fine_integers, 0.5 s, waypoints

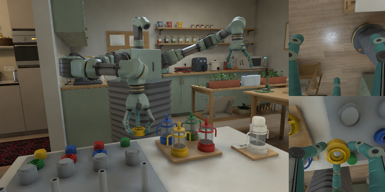R 446 -392 110, 0 0 -100, -92 -38 0, 50, tips 0 -33 146, 29 16 146, -29 16 146. L 526 339 336, 0 0 -100, 0 -100 0, 142, tips 0 82 147, 71 -41 147, -71 -41 147. Base. Camera 1006 -870 373, -72 67 -17, 68 73 -4
44610,-39243,11038,-26095,17423,26,5018,0,-3301,14609,2942,1624,14603,-2852,1591,14602,52636,33879,33624,31416,0,-31,14210,0,8201,14657,7110,-4104,14653,-7109,-4105,14653,0,0,0

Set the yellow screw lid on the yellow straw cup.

55911,-31212,17416,-30287,8304,-14,3556,0,-2313,14325,1580,938,14133,-1554,894,14135,52626,33927,33613,31397,-1,-31,14210,0,8202,14656,7111,-4104,14652,-7110,-4105,14652,-2,-1,2
